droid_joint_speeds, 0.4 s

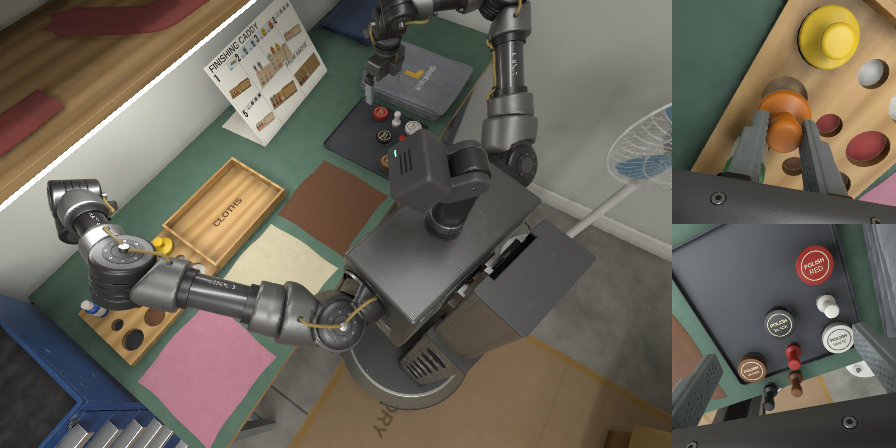R joints -47 143 62 104 -80 32 147, 513 -283 196, 0 0 -100, 10 -100 0, 110. L joints 120 40 -140 57 -77 34 -135, 598 562 96, 0 0 -100, -83 -55 0, 27. Torso joints 589. Base. Camera -48 349 958, 37 -27 -89, -65 -76 -4

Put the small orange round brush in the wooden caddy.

[0.00, 0.00, 0.00, 0.00, 0.00, 0.00, 0.00, 0.00, -0.04, 0.03, 0.03, 0.04, 0.04, -0.05, 0.04, 0.81, 0.000, 0.000, 0.000, 0.000]
